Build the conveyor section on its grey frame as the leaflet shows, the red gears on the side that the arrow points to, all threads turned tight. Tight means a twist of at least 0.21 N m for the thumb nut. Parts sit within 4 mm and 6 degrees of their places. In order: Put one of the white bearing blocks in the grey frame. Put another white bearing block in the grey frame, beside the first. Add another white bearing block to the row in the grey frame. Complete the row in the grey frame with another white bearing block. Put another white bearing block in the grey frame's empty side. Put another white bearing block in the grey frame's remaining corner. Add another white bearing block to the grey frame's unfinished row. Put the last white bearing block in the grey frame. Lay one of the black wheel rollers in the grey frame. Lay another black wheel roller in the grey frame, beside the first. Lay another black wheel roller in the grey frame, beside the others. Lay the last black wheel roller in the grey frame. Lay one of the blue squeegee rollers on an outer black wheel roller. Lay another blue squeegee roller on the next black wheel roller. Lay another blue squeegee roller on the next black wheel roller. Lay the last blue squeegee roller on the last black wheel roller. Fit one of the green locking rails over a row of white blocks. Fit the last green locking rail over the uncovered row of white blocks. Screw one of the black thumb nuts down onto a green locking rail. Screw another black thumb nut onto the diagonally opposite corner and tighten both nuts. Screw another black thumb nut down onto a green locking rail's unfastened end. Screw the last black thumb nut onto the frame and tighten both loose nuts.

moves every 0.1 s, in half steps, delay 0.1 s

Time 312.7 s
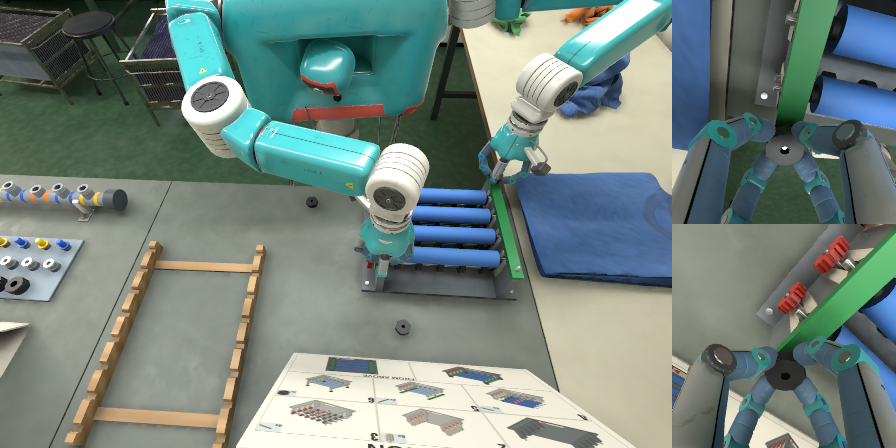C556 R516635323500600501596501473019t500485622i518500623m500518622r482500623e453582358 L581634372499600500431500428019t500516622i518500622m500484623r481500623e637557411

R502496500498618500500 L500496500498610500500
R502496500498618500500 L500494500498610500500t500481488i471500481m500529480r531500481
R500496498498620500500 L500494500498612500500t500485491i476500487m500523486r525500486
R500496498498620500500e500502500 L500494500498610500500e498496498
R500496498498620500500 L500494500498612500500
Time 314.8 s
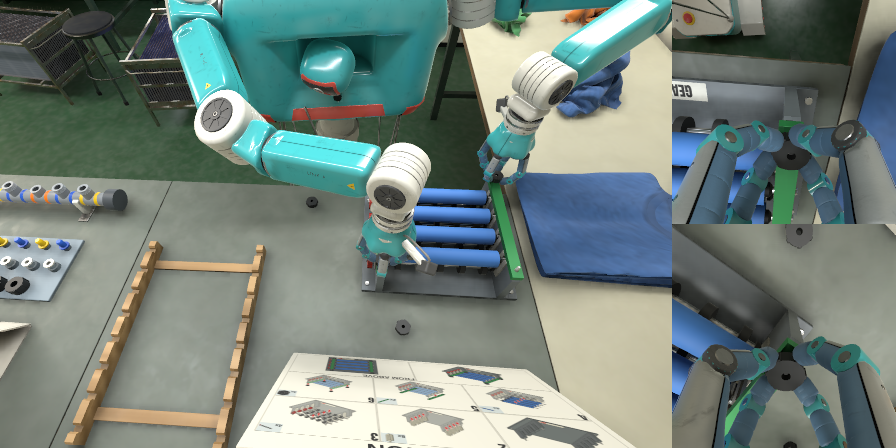C556 R517635323500600499403500524020t500485622i518500623m500519623r482500623e455589360 L580634373499600500571501570016t500514621i510500619m500485622r476500624e638557410

R496496501500488500500t500498500i502500500m500502500r498500500 Lt500502500i502500500m500498500r499500500
R498498502500480502500t500498499i502500499m500504500r498500499 L507490493500500498500t500501498i503500499m500498499r497500499
R498498502502442502500t500497499i503500499m500504500r497500499 L504468497500476500500t500501498i501500498m500497499r495500499e499480510
R500496500502402500500t500494500i505500500m500505500r495500500 L508442497500450500500t500505499i508500500m500493499r498500499
R500496500500386500500t500493500e495484495 L520434503500430500500t500506501i510500502m500493500
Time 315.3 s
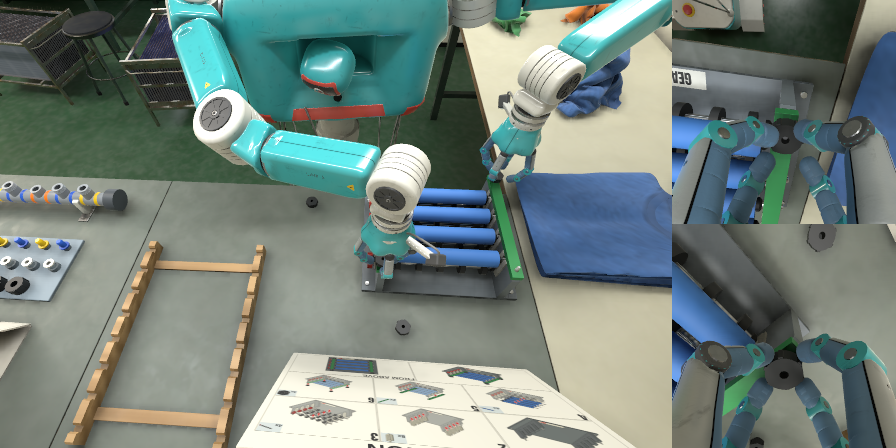C556 R516635323500600501401500489029t500480622i522500622m500522623r478500622e455589359 L581629372499600500562500578025t500519621i514500620m500481622r473500624e637555411

R500496502500382500500t500494501 L533440506500418500500i509500503m500494501r501500500
R500496502500382500500t500498500 L545448508502414500500t500502501m500497501r501500500
R500496502500382500500 L550454506502412502500t500501501i503500502r501500500
R500498502500380500500 L552456507500410500500i502500501r501500500
R500498502502380500500 L554458507500410500500
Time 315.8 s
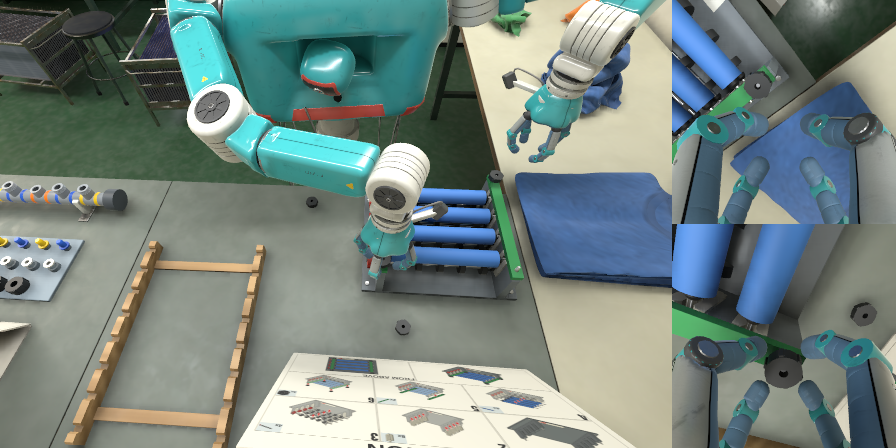C556 R516635323500600500466500406037t500474623i526500623m500525623r475500623e454586358 L592615373499600500488500599037t500525623i525500623m500474623r473500624e639550425

R500498500502382500500 L554460507500412500500
R500496500500382500500e498486498 L554462507502414500500
R500496502500380500500 L554462507502422500500
R500496502500382500500 L548464506500438500500
R500498502500382500500 L530478504500464500500
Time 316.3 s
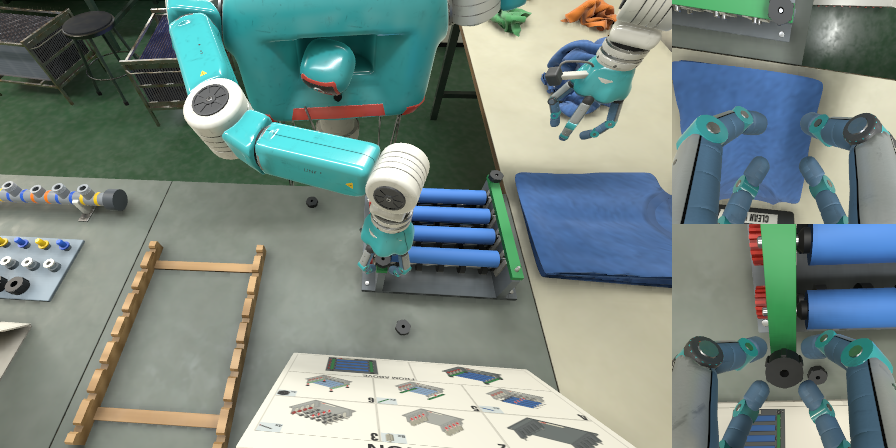C556 R516635323500600500570500429037t500474623i526500623m500525623r474500623e453583358 L606605375500600500421500562038t500525623i526500623m500474623r474500623e640549438

R500498500500382502500
R500498500500384502500 L500498502
R500496502502382500500
R500496502502382500500e500490498
R500498500500382500500
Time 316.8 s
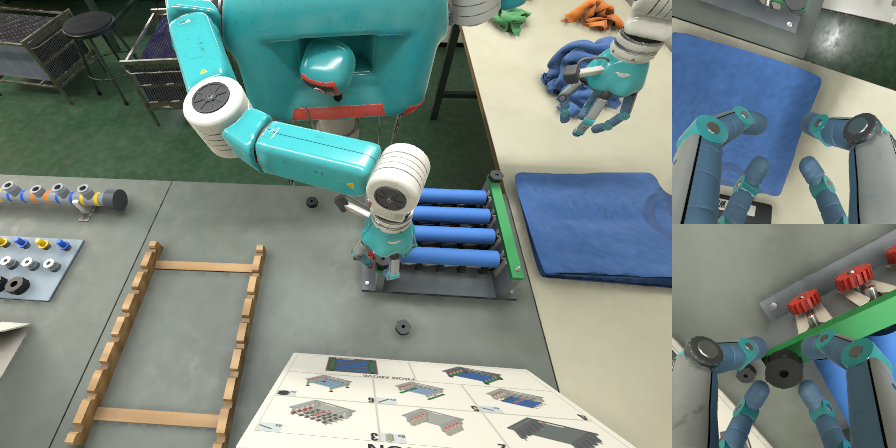C556 R516635323500600501595500532037t500474623i526500623m500525623r474500623e453583358 L609603375500600500415500553038t500525623i526500623m500474623r474500623e640549440

R500498500500380500500
R500496502500382500500
R500496502500380500500
R500498502500382500500
R500498502500382500500e498490498
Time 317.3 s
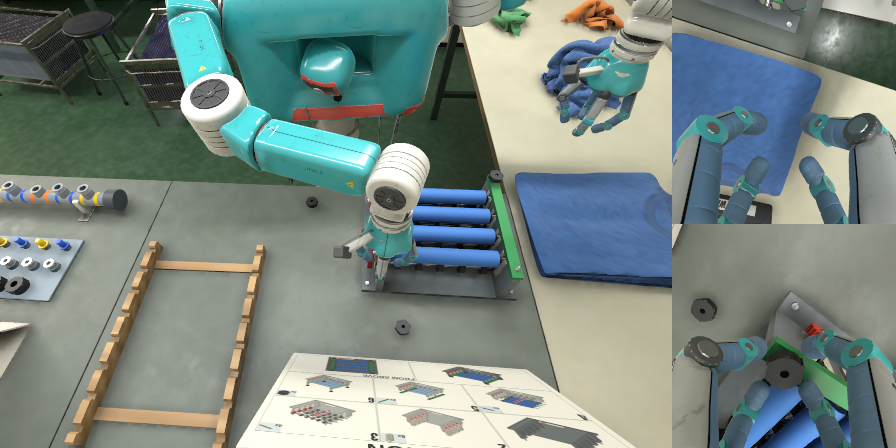C556 R516635323500600500512500599037t500474623i526500623m500525623r474500623e453581358 L609603375500600500416500554038t500525623i526500623m500474623r474500623e640549440

R500498502500382500500
R500496502500382500500
R500496502500390500500
R500496500500430500500
hold
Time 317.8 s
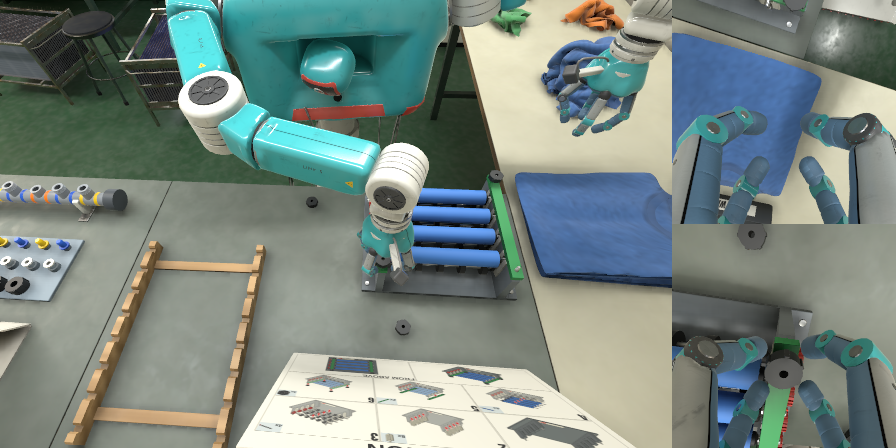C556 R516635323500600500421500561037t500474623i526500623m500525623r474500623e453580357 L609603375500600500416500554038t500525623i526500623m500474623r474500623e640549440

hold
hold
R500498502500504500500t500504500i496500500m500496500r505500500
R500498502500510500500
R500498502500512500500i495500500m500496500
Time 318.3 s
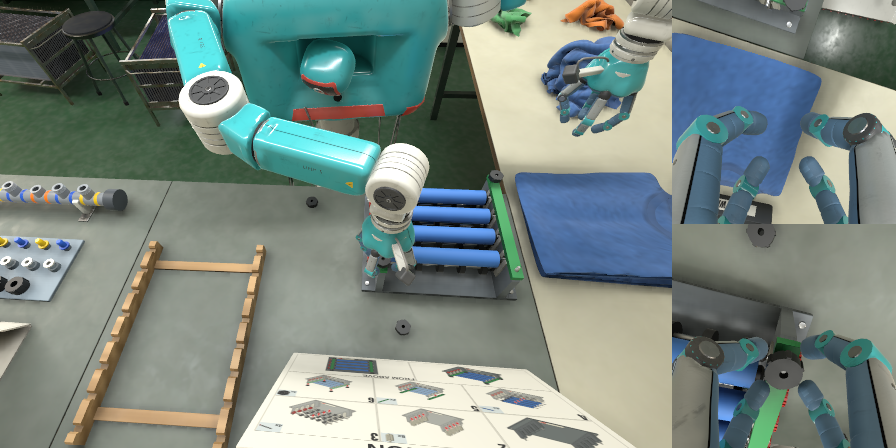C556 R516635323500600500419500559034t500476623i524500623m500524623r476500623e453580357 L609603375500600500416500554038t500525623i526500623m500474623r474500623e640549440

R500496502500518500500t500503501i495500500m500496500r505500500
R500496502500552500500t500503500i495500500m500496500r505500500
R500498502500590500500t500504500i495500500m500495500r505500500
R500498502498606500500t500503500i499500500m500501500r500500499e502498498
R500498502498610502500t500509496i487500494m500487494r513500493
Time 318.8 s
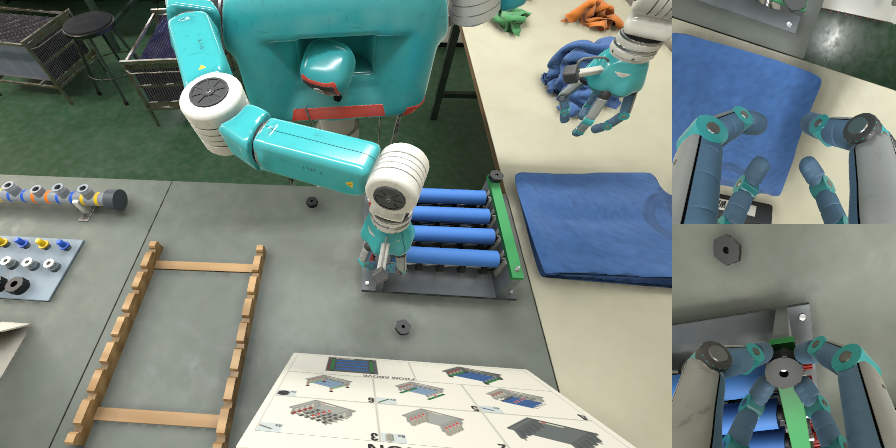C556 R516635323500600500458500591027t500480623i519500624m500520624r481500624e453581358 L609603375500600500416500554038t500525623i526500623m500474623r474500623e640549440

R498498502500610500500t500517491i475500485m500475485r526500485
R500498502500612500500t500523485i467500476m500467477r534500476
R500496502498612500500t500518490i477500486m500475485r524500486
R500496502498610500500t500516492i481500489m500477487r522500488e498500500
R502496502500610500500
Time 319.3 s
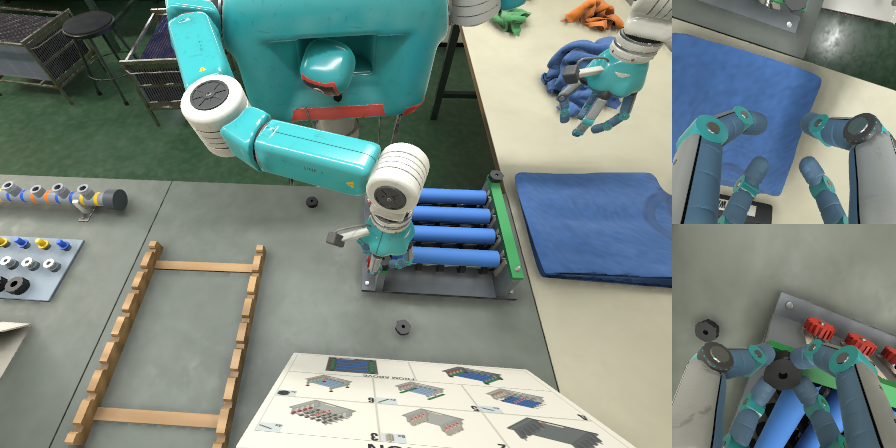C556 R516635323500600500557500582023t500482622i515500622m500519622r483500622e453582358 L609603375500600500416500554038t500525623i526500623m500474623r474500623e640549440

R502496502500610500500t500516491r523500487
R502496502498612500500
R502496502498612500500
R502496502498610500500e500502502
R502496502500610498500m499477487
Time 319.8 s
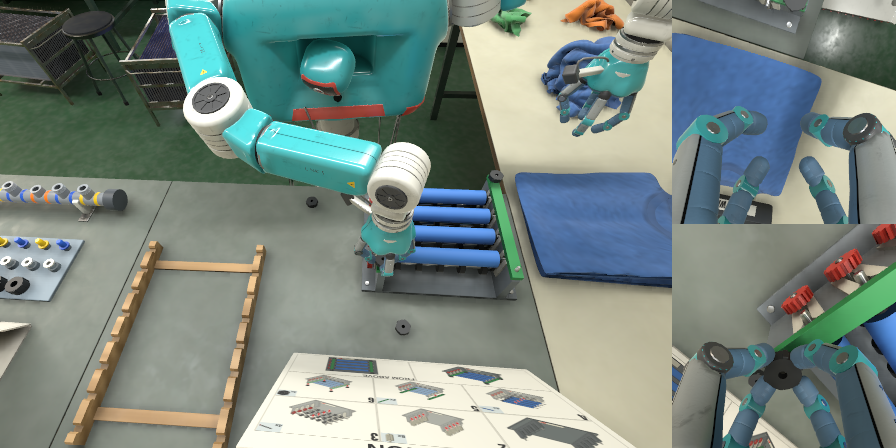C556 R516635323499600500600501492023t500481622i515500622m500519622r483500622e453583358 L609603375500600500416500554038t500525623i526500623m500474623r474500623e640549440

R500496502500610498500m499477487
R500496502500612500500
R500496502498610500500e504502499
R500496502498610500500m499477487
R500496502500612500500t500517491i480500488m499475486r525500486
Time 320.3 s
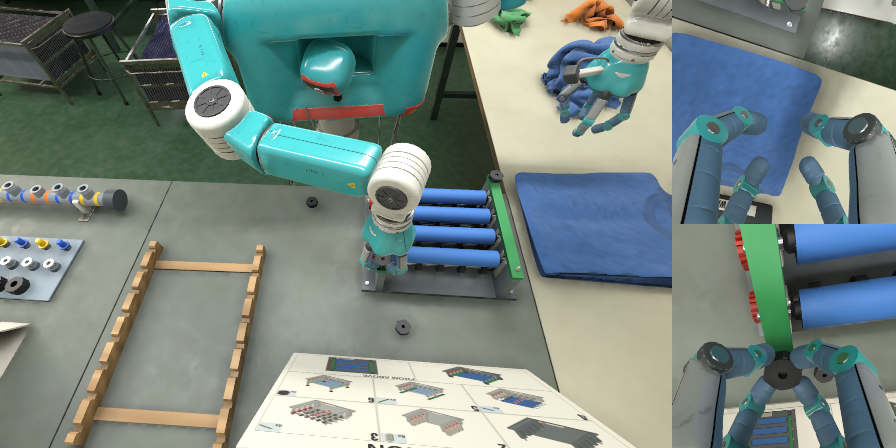C556 R516635323499600500543500410023t500482622i515500622m500519622r482500622e454584358 L609603375500600500416500554038t500525623i526500623m500474623r474500623e640549440

R500496502500610500500t500519489i477500486m499472483r528500483
R500496502498610500500t500521487i474500483m499470480r530500480
R500496502498612500500t500522486i473500481m499468478r532500478e498504502
R498496502500612500500i474500482m499469479
R498496504500612500500m498469479
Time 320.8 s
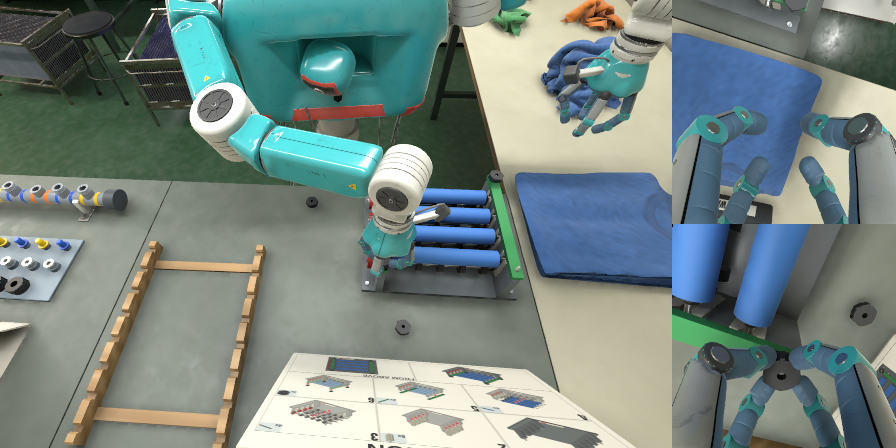C556 R517635322499600500445500417021t500483622i515500621m500518622r482500623e455586359 L609603375500600500416500554038t500525623i526500623m500474623r474500623e640549440

R498496504498614500500m498469479
R499496504498610500500i473500481m498469479
R505496505498598498500i469500479m498477485r530500479e498506502
R508496503498582498500m498478485
R511494505498548498500i476499484m498481487
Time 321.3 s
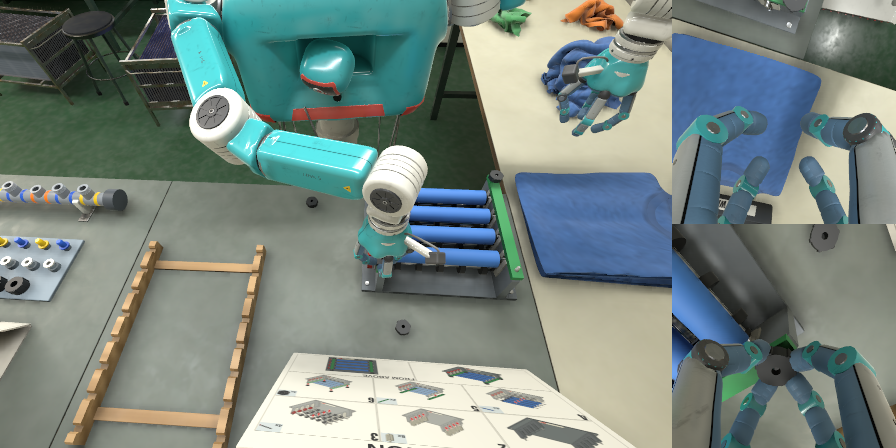C556 R514635322499600501400499497020t500477623i513500621m500511620r484500622e454588359 L608603375500600500416500554038t500525623i526500623m500474623r474500623e640549440

Ri476499484m498482488r529499479
R514494500t500528484i475498484m498483489r528498480
Ri475498483m498484489r527498480
Rt500522489i480498488m498487492r522498486 L498500498500498500500r501500500
Rt500508497i493499497m499495498r508499496 L482508482500492500500
R514492500t500499500i501500500m500501500r499500500 L461518461500482502500
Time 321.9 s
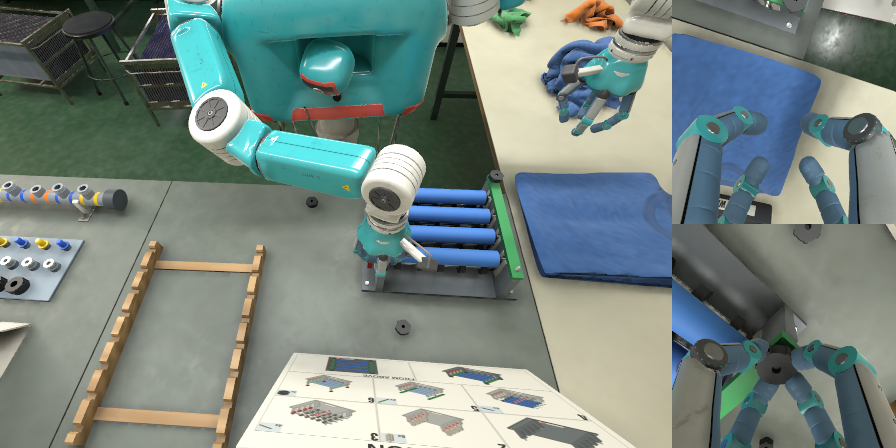C556 R514635323499600500400499509020t500477623i514500621m500510619r485500622e453589359 L608603375500600500415500553038t500525623i526500623m500474623r474500623e640549440

Rt500498500i502500500m500502500r498500500 L443524444500458502500
R512490500500500500500t500496500i502500499m500502499r499500499 L430528435500434500500e485498395
R506466501500478500500t500496500i502500500m500501499r500500499 L420530431500420500500e474500386
R497442506500460498500t500499500m500499498 L419530427500414500500
R462438515500466500500t500501500i504500500m500504500r497500499 L418534429500412502500
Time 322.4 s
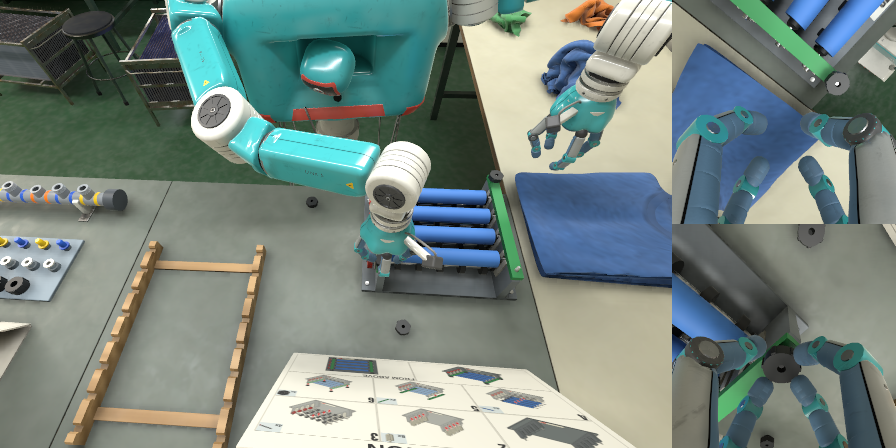C556 R516632322500600500400500504029t500473623i519500622m500516621r480500623e455586359 L592610360500600500400500510038t500525623i526500623m500474623r475500623e637549415

R424446527500482500500t500502500i505500501m500507502r495500500e411498474 L416532429500412502500
R399460533500488500500i505500501m500508503e380486475 L416530429500412502500
R390472540500484500500i504500501m500507502e367464481 L418528429500412500500
R387478544500482500500r498500501e362448494 L420530431500412500500
R385480544502484500500m500503501e370454507 L418530429500412500500
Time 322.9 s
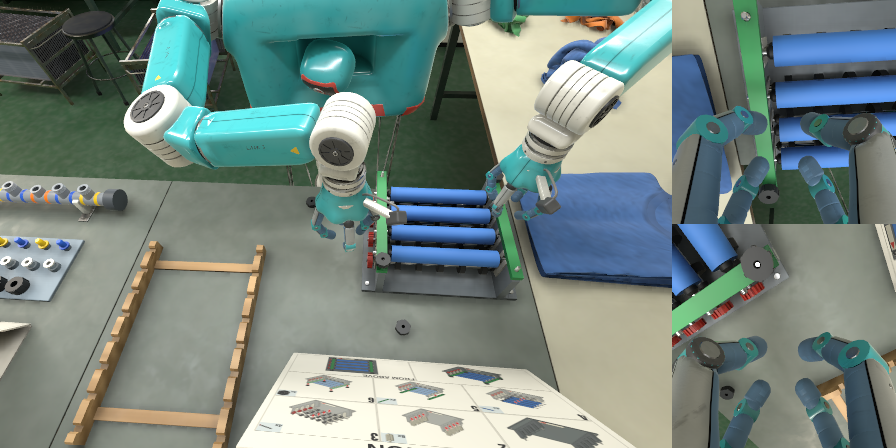C556 R496619329500600499402500482034t500474623i524500623m500522622r476500622e429581353 L570620339500600501426500433038t500525623i526500623m500474623r475500623e622553386

R383482543502484502500e376468520 L418530429498412500500
R383482543502484502500i501500500e381470531 L420532429498412502500
R386480542502484500500e384476542 L420530429498412502500
R386480542502484500500e391484550 L418530429500412500500
R386480542502482500500e398488559 L418530429500414500500
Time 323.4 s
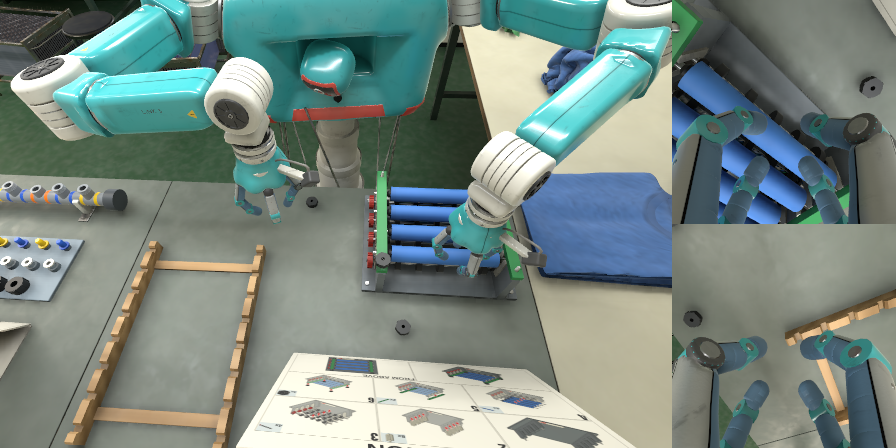C556 R465615341500600499406500467037t500474623i525500623m500525623r474500623e396571360 L547629319500600500500500400038t500525623i526500623m500474623r475500623e598560367

R386480542502482500500e398484572 L422534432500418500500
R388480542502484502500 L435540441498434502500
R387480544502484502500 L449546455498454500500
R390480542502484500500 L471544474498476500500
R388480542502484500500 L487540490
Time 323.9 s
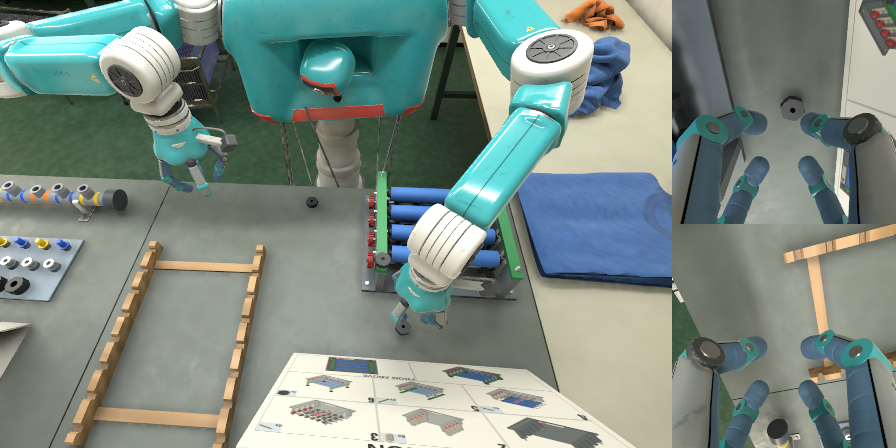C556 R433610352500600500412500452037t500474623i525500623m500525623r474500623e368566381 L528640301500600501562501421038t500525623i526500623m500474623r475500623e569571359

R390480542502484500500 L500522498498498500500
R388480542500484500500 L502506500
R392480541500484502500
R400482538500486502500
R418484530
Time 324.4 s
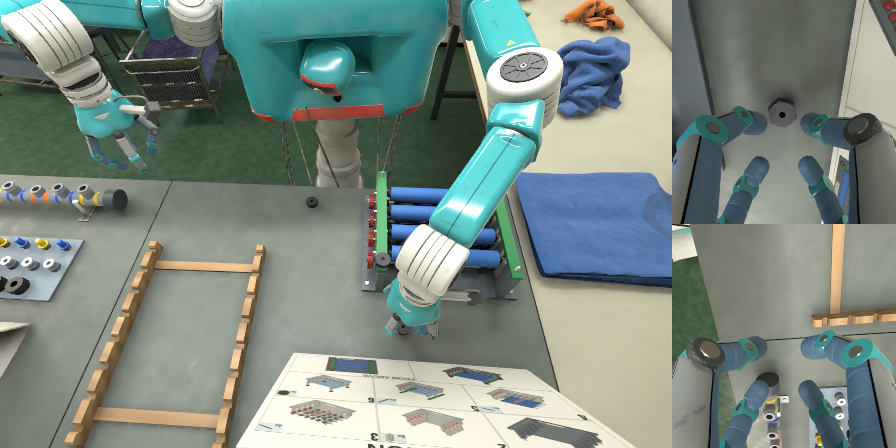C556 R403605363500600500420500440037t500474623i525500623m500525623r474500623e353554415 L526646300500600500565500424038t500525623i526500623m500474623r475500623e565576358

R436486524502496500500
R464492514
hold
hold
hold
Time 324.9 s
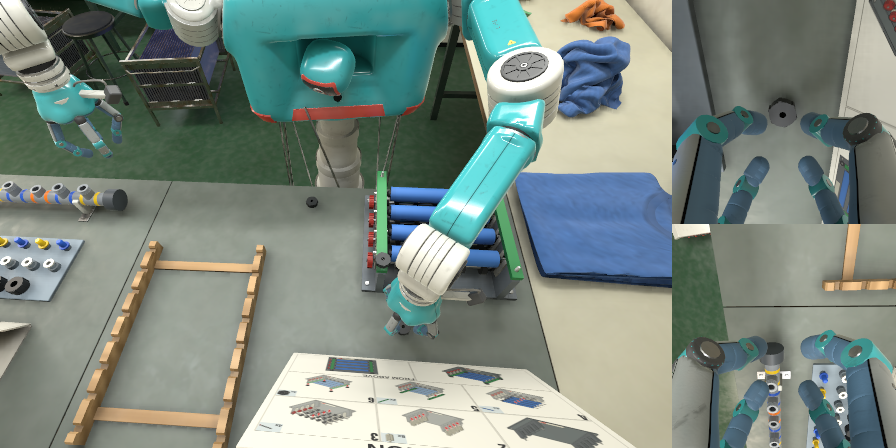C556 R389603367500600501423500436037t500474623i525500623m500525623r474500623e354546431 L526646300500600500565500424038t500525623i526500623m500474623r475500623e565575358

R529510496498486500500 L502516502
R558524491498468500500 L501536504
R572530487500442502500 L502548502502500500500
R574530487502418502500 L500546500
R574532487500410500500 L500536502
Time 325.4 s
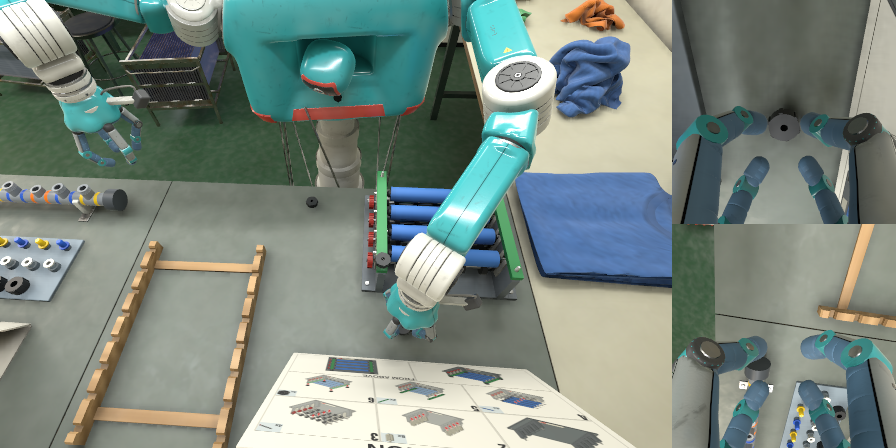C556 R399608365499600500441500419037t500474623i525500623m500525623r474500623e353551421 L527653300500600500565500424038t500525623i526500623m500474623r475500623e564580359

R572532487500408498500 L500522502
R574532489500408500500 L500510502
R574532491500408500500
R573532495500408500500e532548421
R573532499500408500500e542542425
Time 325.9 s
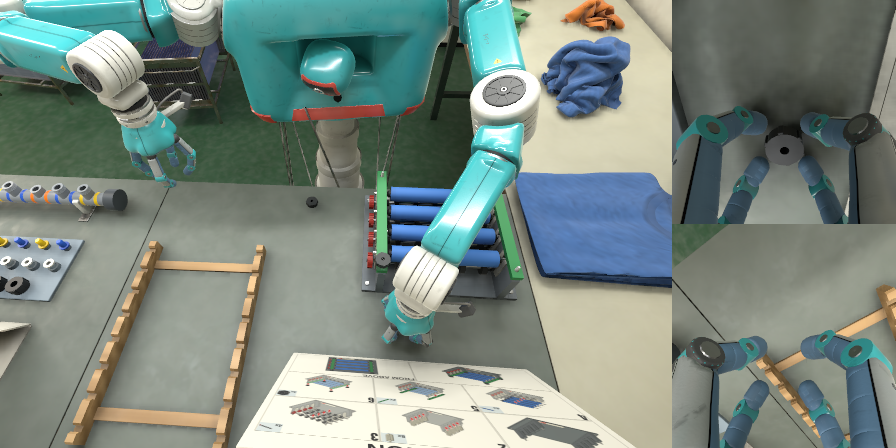C556 R419617362500600500524500403037t500474623i525500623m500525623r474500623e357567398 L527659300500600501565501424038t500525623i526500623m500474623r475500623e562584359

R572532503500408500500
R574532505500408500500
R573532509500408500500
R573532513500408500500
R572532517500408500500
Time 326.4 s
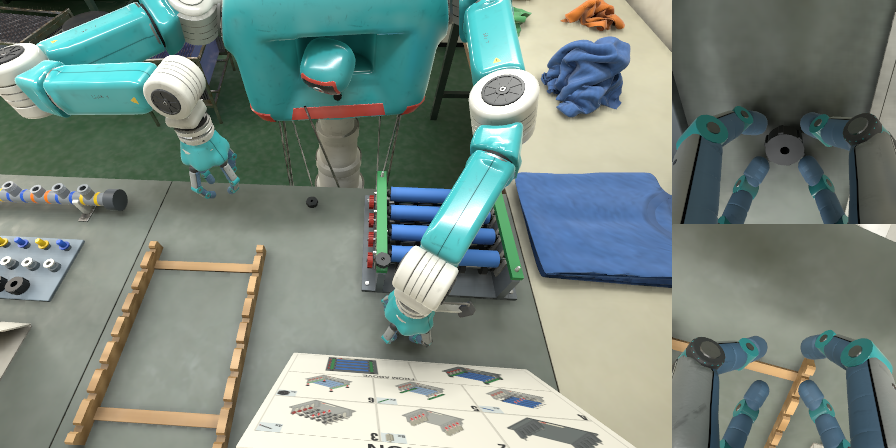C556 R439627363500600500590500457037t500474623i525500623m500525623r474500623e369579379 L527659300500600501565501424038t500525623i526500623m500474623r475500623e561584359

R570530521500408500500
R569530525500408500500
R569532527500408500500
R569532529500408500500
R569530529500410500500
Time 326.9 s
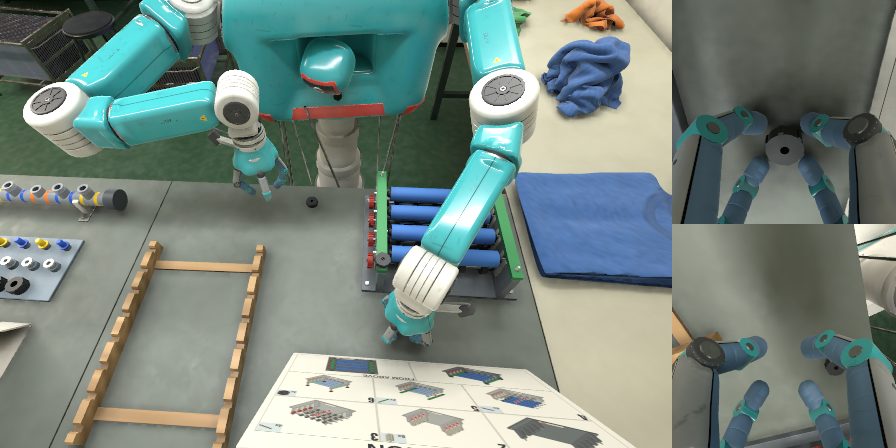C556 R459636368500600501591500542037t500474623i525500623m500525623r474500623e387589366 L527659300500600500565500424038t500525623i526500623m500474623r475500623e561584359

R569530531500414500500
R567530531500420500500
R557526526500444500500
R544520520500472500500
R525510513498490500500
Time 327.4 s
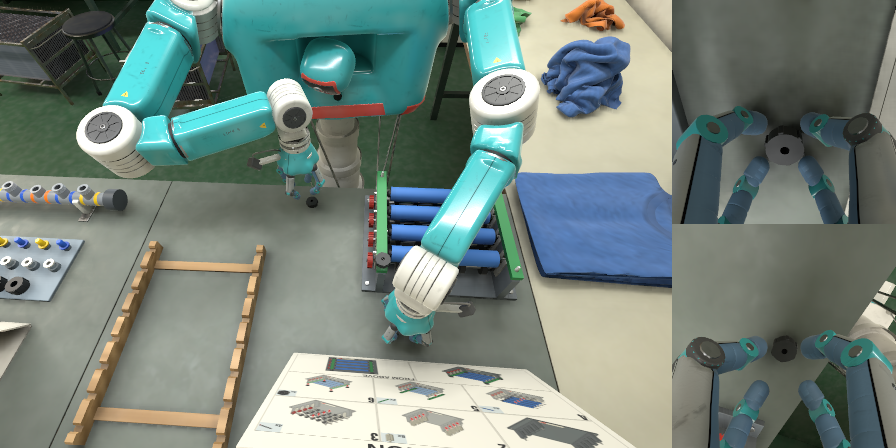C556 R477645376499600501538500592037t500474623i525500623m500525623r474500623e407594359 L527659300500600501565501424038t500525623i526500623m500474623r475500623e561584359

hold
hold
hold
R498516500502500498500 Lt500496500i496500500m500504500r505500500
R496536499 Lt500495500i495500500r506500500
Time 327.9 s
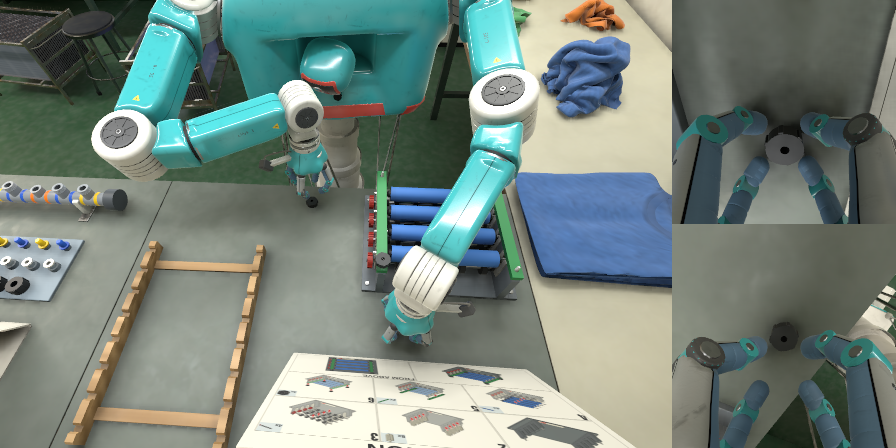C556 R480647377499600500534500594037t500474623i525500623m500525623r474500623e411596358 L527659300500600501565501424038t500525623i526500623m500474623r475500623e561584359

R496546499 Lt500495500i495500500m500505500r506500500
R498548500 Lt500495500i495500500m500505500r506500500
R502536502 Lt500495500i495500500m500505500r506500500
R500522502 Lt500499500i495500500m500501500r506500500
R500510502 Lt500498499i498500499m500503499r503500498
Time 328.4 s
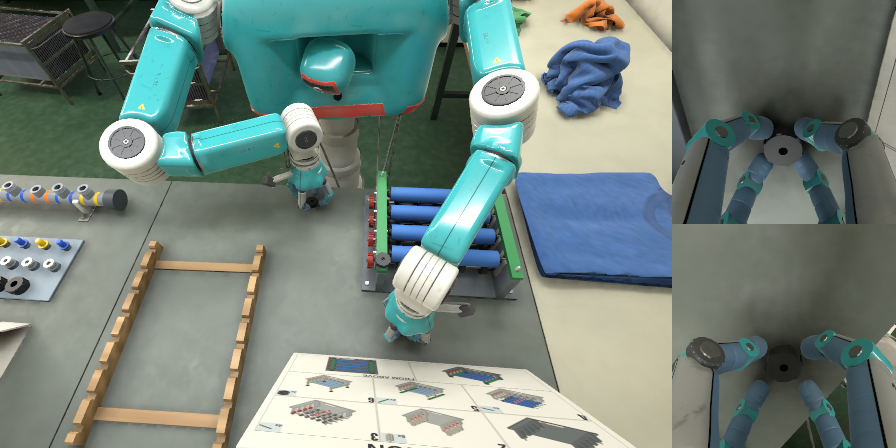C556 R480658377500600501534499594037t500474623i525500623m500525623r474500623e409602360 L527659300500600501565501424027t500519624i520500624m500479624r481500624e561584359

Lt500493496i491500495m500510495r511500494
Lt500488494i484500491m500518491r517500490
L502492502t500485493i480500489m500521489r521500488
L509468505500496500500r520500489
L521442509500486500500m500520490
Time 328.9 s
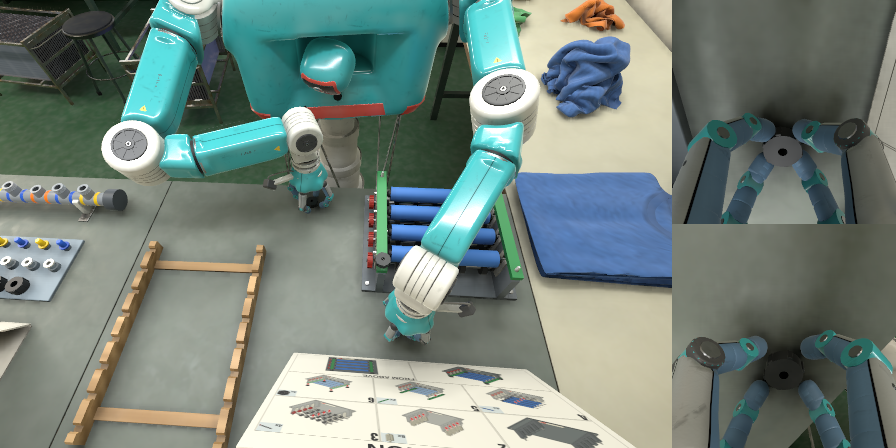C556 R480660377500600501534499594037t500474623i525500623m500525623r474500623e409603361 L527659300500600501565501424024t500518623i518500623m500480623r483500623e562584359

L550430517500462502500
L579430528500440502500t500487493
L598436537500428502500
L606440540502422500500
L610442540504422501500
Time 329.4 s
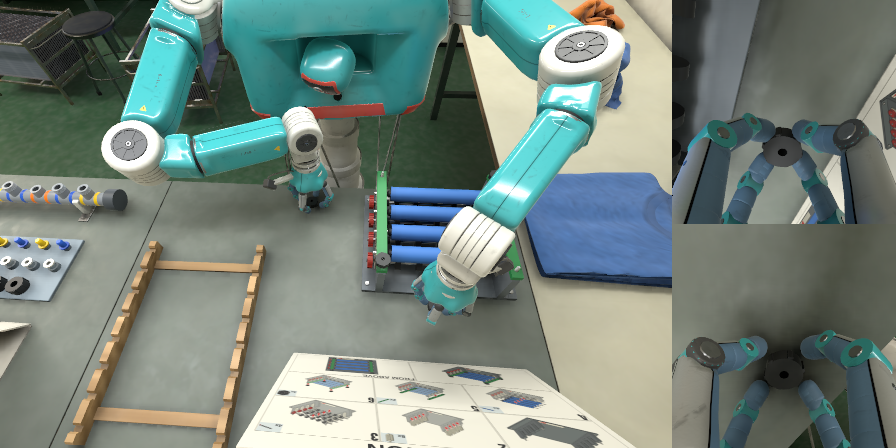C556 R480660377500600501534499594037t500474623i525500623m500525623r474500623e409603361 L543643306499600499590500456024t500518623i518500622m500480623r483500623e585568361

L608442540502422500500
L600448537502428500500e578450552
L585454531502440502500
L565464525502458500500
L550472519500476500500
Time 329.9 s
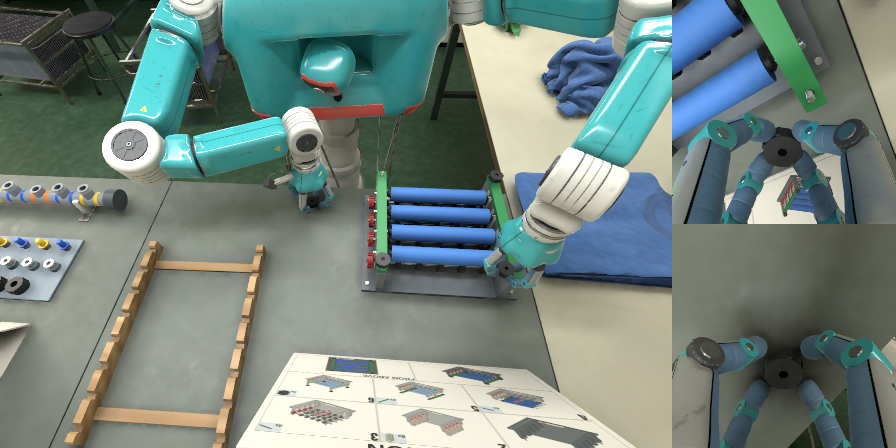C556 R480660377500600501534499594037t500474623i525500623m500525623r474500623e409603361 L570629316499600500597501523024t500518623i518500622m500480623r483500623e608555374

L527484512
hold
L500498500502500498500
hold
L500498502500500500500
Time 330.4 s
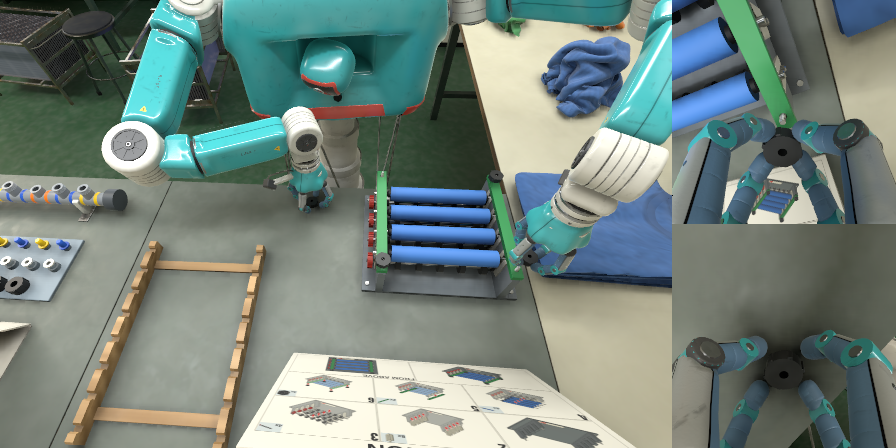C556 R480660377500600501534499594037t500474623i525500623m500525623r474500623e409603361 L577626318499600500594501533024t500518623i518500622m500480623r483500623e613552378

hold
Rt500504500i497500500m500496500r505500500 L500498502500496500500t500484492i478499488m500524487r523499487
Rt500505500i496500500m500495500 L501510508498478500500t500478487i469499480m500532479r531499479
Rt500505500i496500500m500495500r506500500 L502520512496458499500t500477486i468499478m500533478r532499477
Rt500505500i496500500m500495500r506500500 L503520508498454500500r532499477
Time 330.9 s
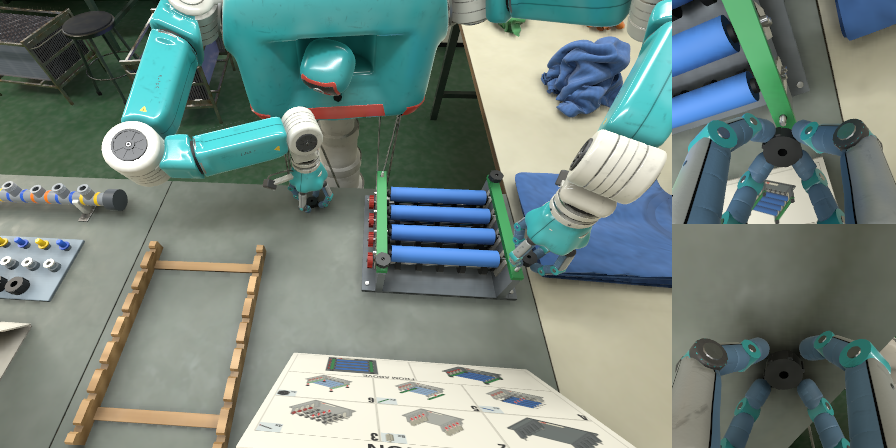C556 R480660377500600501534499594032t500477623i524500623m500523623r477500623e409603361 L577627319499600500592501540024t500517623i518500622m500480623r484500623e613552378

Rt500505500i496500500m500495500r506500500 L500514500500462500500i469499478m500534477r532499477
Rt500501500i496500501m500499500r506500500 L496508498500480500500
Rt500500499i496500500r501500499 L496504498
Ri495500500 L498502498
Rt500503499i498500499m500496499r504500499 L498504498
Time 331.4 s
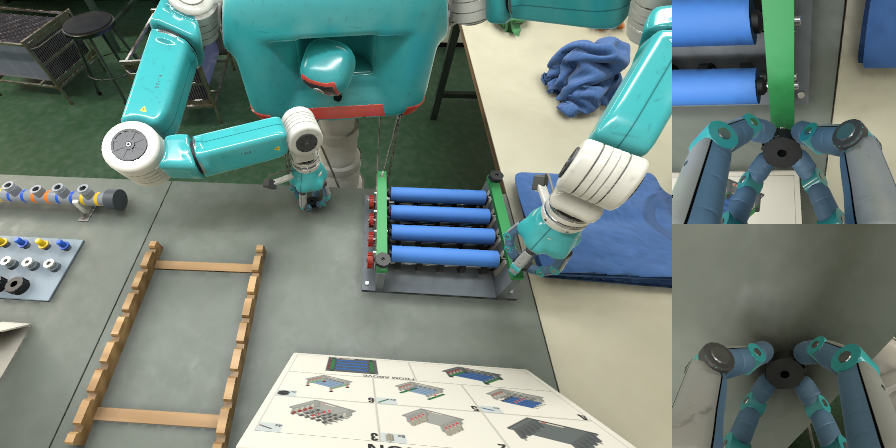C556 R480660377500600501534499594027t500480624i519500624m500521624r482500624e409603361 L577631319500600499578501563023t500517622i517500622m500480623r484500623e613554377

Rt500512495i486500493m500483492r518500492 L498506500
R500494502t500519491i477500486m500473485r527500484 L500506502
R506472501500494500500i476500485m500473484r527500483 L500508502
R514448500500482500500m500474485r526500484 L500506500i469499478r532499477
R532438502498456500500 L500502502500504500500i469499478r532499477
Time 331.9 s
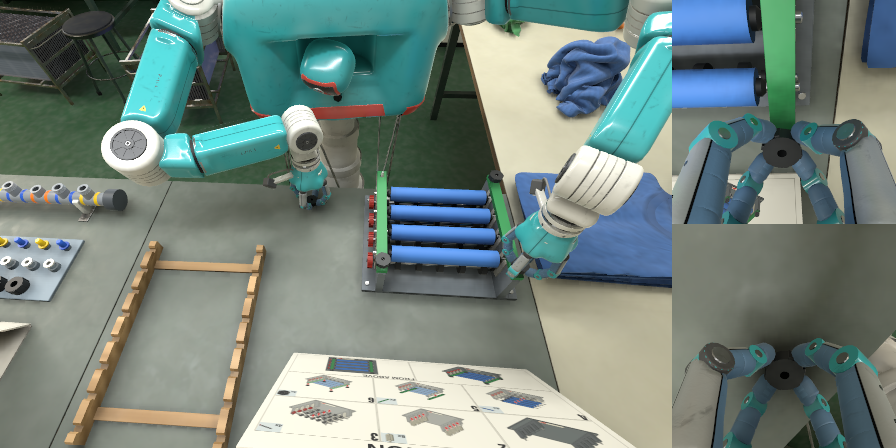C556 R480657377500600501532499595023t500482623i517500623m500519623r484500623e410602360 L577633319500600499578501563023t500517622i517500622m500480623r484500623e612555377

R548440502498432500500 L498500500500516500500i469499478r532499477
R561446500500420500500 L498500500500556500500i469499479r532499477
R564452500500418502500 L498500500498596500500i469498479r532498477
R564456500500418502500t500519490i475500485m500473484r527500483 L498500500498614500500i469498479m500533477r532498477
R566454500500418500500t500521488i473500482m500470481r530500480 L498500500500620498500i469498479r532498477e500510498
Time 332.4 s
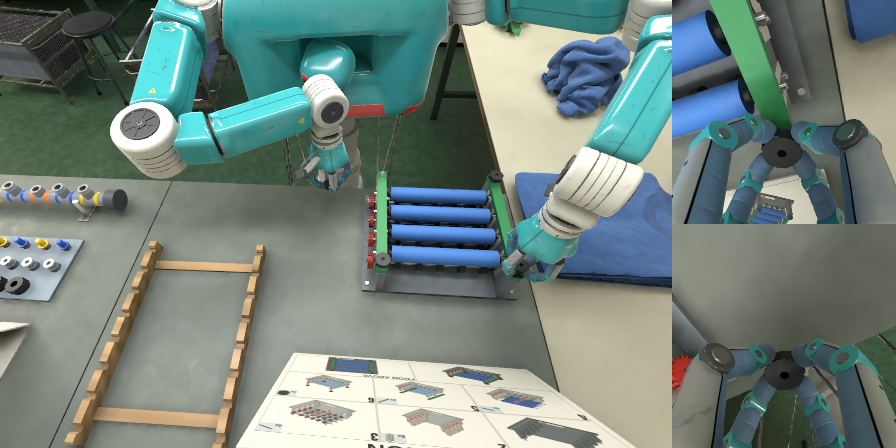C556 R493643377500600500472500596023t500482623i517500622m500519623r484500623e425589355 L577634318500600498596501528023t500517622i517500622m500480623r484500623e613556377

R566454500500418500500t500523486i470500479m500468478r532500477 L496502501500620498500i469498479r532498477
R566456500500418500500t500524485i469500478m500467477r533500476 L496502501498620498500i469498479r532498477
R566458500500418500500 L498500502498622498500i469498479r532498477
R562460502500424500500 L498500504500620498500i469498479r532498477
R552464501500444500500 L498502504500620498500i469498479r532498477e502508500
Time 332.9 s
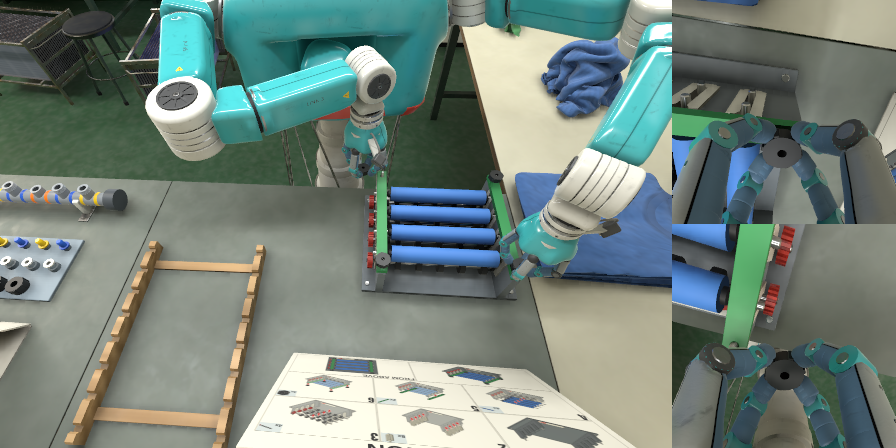C556 R512631377500600500413500549023t500482623i516500622m500519623r484500623e443579355 L577634318499600499567500426023t500517622i517500622m500480622r484500623e614559377

R540470501500466500500t500521487i472500481m499469480r531500479 L498502504500620498500i469498479r532498477
R520484501t500519489i475500484m499472483r528500482 L498502504500620498500i469498479r532498477
R506494501498496500500t500517491i477500487m499475486r525500485 L497502506500620498500i469498479r532498477
R500498502m499475486 L499502506498618498500i469498479r532498477
Rm499475486 L499502506498618500500i469498479r532498478
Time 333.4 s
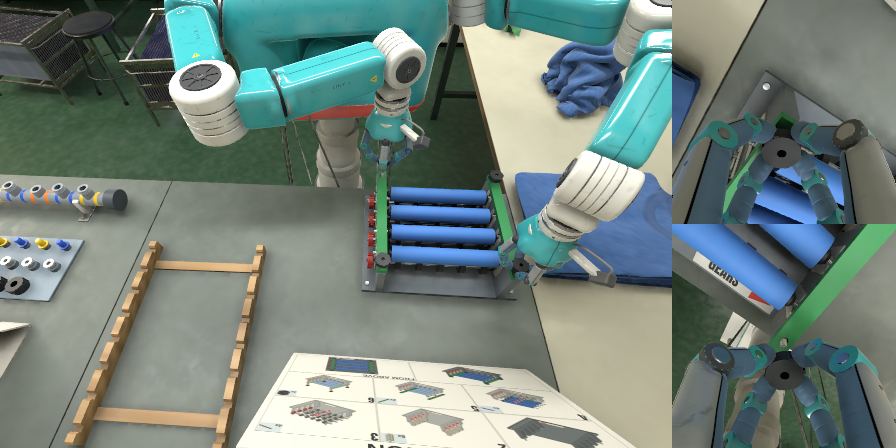C556 R521626376500600500402500521023t500482623i516500622m500519623r484500623e451575357 L576634318500600500463500407023t500517622i517500622m500480622r484500622e614562376

L499502506500620498500i469497479r532497478e500502500
L501502504500620498500i469497479r531497478
L501502504500620498500i469497479r531497478
L501502504500620498500i469497479r532497478
L501502504498620498500i469497479r532497478
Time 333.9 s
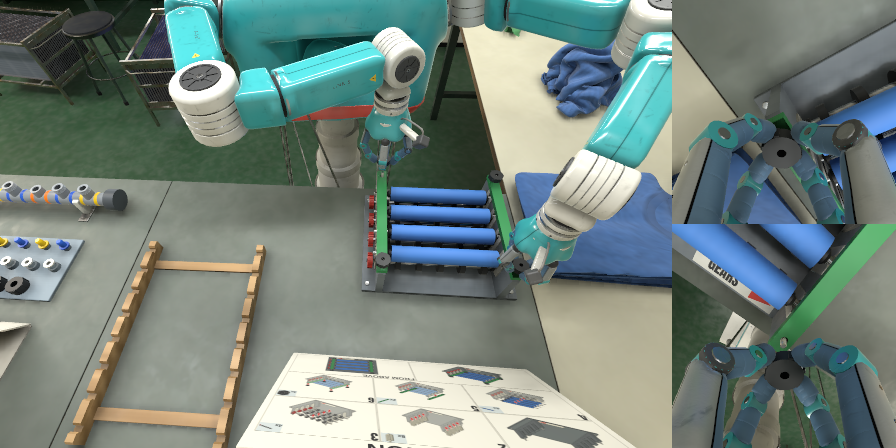C556 R520626377500600499402500521023t500482623i517500623m500519623r484500623e451575357 L576634318500600500400500492023t500517622i517500622m500480622r484500622e615563377

L502502502498620500500i469497479m500534477r532497478
L502502502500620498500i469497479r532497478
L502502502500620498500i469497479r532497478e502500502
L502502502498618498500i469497479r532497478
L502502500498618498500i469497479r532497478
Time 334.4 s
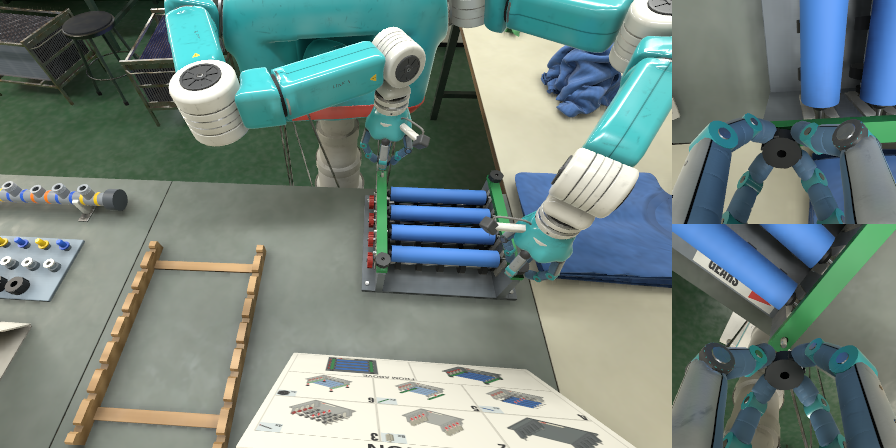C556 R520626377500600499402500521023t500482623i517500623m500519623r484500623e451575357 L577634319501600499449501586023t500516622i517500622m500480623r484500623e616565377

L500502500500620498500i469497479r532497478
L500502500500612498500i469497479r532497478
Rm499475486 L500502500500572500500i469497479r532497478
Rm499475486 L498502500500526500500t500479487i469497479r532497478
Rm499475486 L498502502500506500500i469497479r532497478
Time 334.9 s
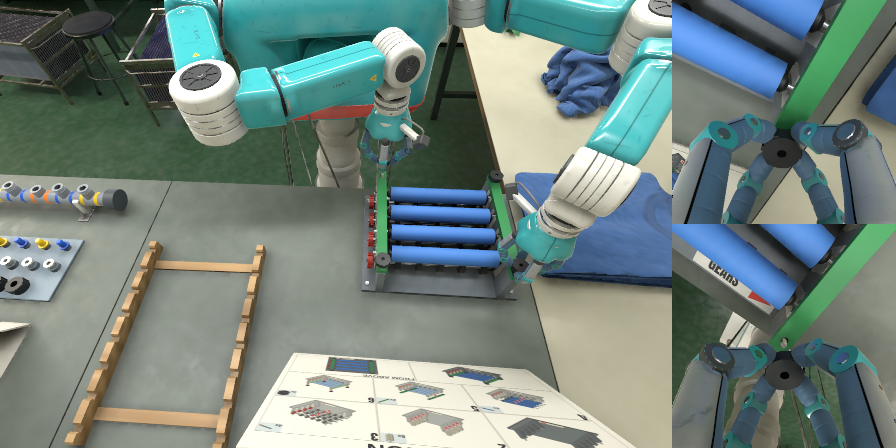C556 R520626377500600499402500521023t500482623i517500623m500519623r484500623e451575357 L577634319500600498541501591023t500517622i517500622m500480623r484500623e616566378

Rm499475486 Li469496479r532497478
R500500500502496500500m499475486 Lt500483491i476498486m500527484r525498485
R500510500504478501500m499475486 L498500500500496500500t500494497i491499496m500510496r509499496
R502520500504458501500m499475486 L498498500502490500500t500501500i501500500m500499500r499500500
R502524500502454500500m499475486 L498498500502488502500t500502500i502500500m500498500r498500500
